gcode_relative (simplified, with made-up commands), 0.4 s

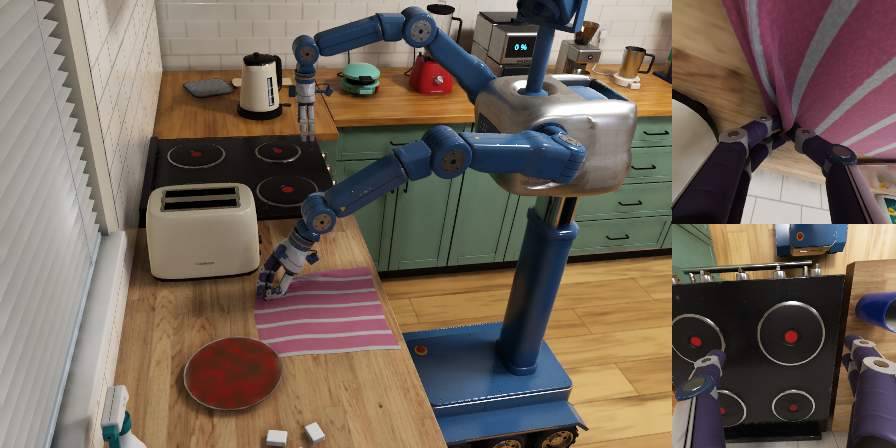R 659 -225 203, 0 0 -100, 0 100 0, 126, tips 0 -75 146, 12 74 147, -12 74 147. L 822 297 21, 52 6 -85, -30 95 -12, 0, tips 0 10 147, 12 -4 147, -12 -4 148. Camera 908 1398 931, -18 -82 -54, -98 19 5

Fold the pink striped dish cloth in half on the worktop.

T2 G91 G1 X-8.3 Y1.5 Z17.8 A0.1 B-0.2 C-0.1 S0.0
T2 M100 (thumb) 0.0 -12.3 -4.6
T2 M100 (index) 0.0 4.6 -3.2
T2 M100 (middle) 0.0 8.0 -4.1
